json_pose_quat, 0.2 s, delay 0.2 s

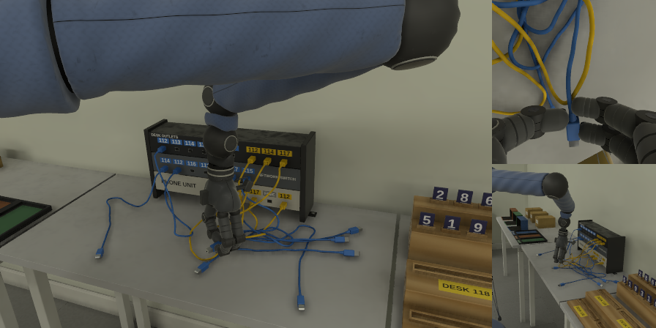R 558 -361 64, -8 3 -100, -66 -75 3, 5, tips 0 -17 158, 15 6 160, -15 15 160. Base. Camera -197 -680 624, 87 29 -39, 30 -95 -4
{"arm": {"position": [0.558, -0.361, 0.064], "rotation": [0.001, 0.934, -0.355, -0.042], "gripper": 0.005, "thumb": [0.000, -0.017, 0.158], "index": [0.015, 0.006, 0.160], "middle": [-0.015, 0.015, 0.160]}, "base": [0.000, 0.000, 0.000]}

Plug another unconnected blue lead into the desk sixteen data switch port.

{"arm": {"position": [0.566, -0.299, 0.082], "rotation": [-0.002, 0.832, -0.552, -0.053], "gripper": 0.000, "thumb": [0.000, 0.004, 0.145], "index": [0.015, -0.011, 0.149], "middle": [-0.015, -0.005, 0.149]}}
